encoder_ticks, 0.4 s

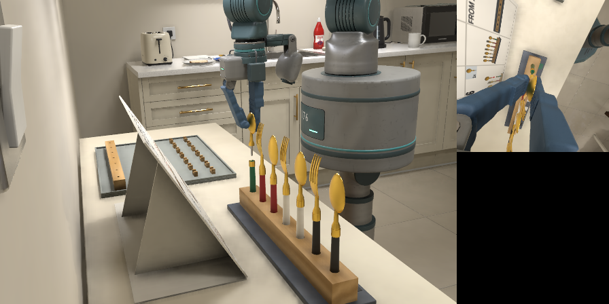R joints -35 35 108 0 37 -56, 459 299 205, -1 0 -100, -100 -1 1, 9. Torso joints 275. Base. Camera 787 1184 444, -28 -91 -30, -95 31 -4
1651,2445,3281,2051,2467,1409,9,275,0,0,2048

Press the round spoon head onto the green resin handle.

1653,2444,3283,2051,2465,1407,0,275,0,0,2048
